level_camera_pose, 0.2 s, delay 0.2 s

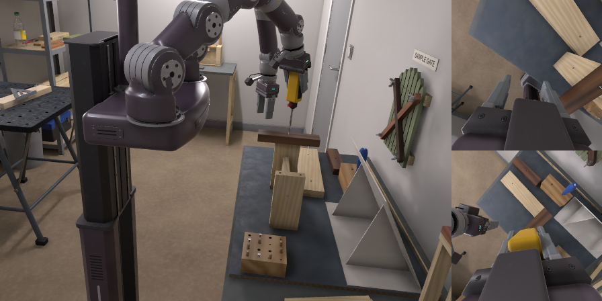R 264 321 1297, 26 92 29, 74 0 -67, 46. L 180 471 1448, 0 100 -1, 36 -1 -93, 66. Base. Camera 1572, 2 41 91, 100 -6 0
R566580574526592529574500433046 L545618612500600499536499407066 B500500500

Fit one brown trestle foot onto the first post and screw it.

R566583574525592528574500433036
